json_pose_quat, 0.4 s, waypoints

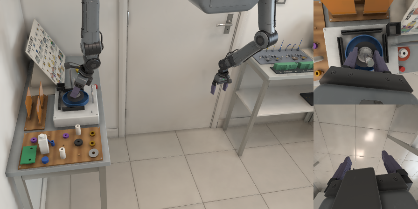R 170 -270 669, 0 0 -100, 11 -99 0, 94. L 74 690 913, 19 40 -90, 91 -42 0, 46. Base. Camera -1148 839 1777, 71 -35 -61, -38 -92 8
{"right": {"position": [0.170, -0.270, 0.669], "rotation": [0.001, 0.998, 0.058, 0.001], "gripper": 0.094}, "left": {"position": [0.074, 0.690, 0.913], "rotation": [0.121, -0.822, -0.523, -0.192], "gripper": 0.046}, "base": [0.000, 0.000, 0.000]}

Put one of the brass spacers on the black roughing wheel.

{"right": {"position": [0.170, -0.270, 0.670]}, "left": {"position": [0.074, 0.690, 0.930], "rotation": [0.121, -0.821, -0.523, -0.193]}}
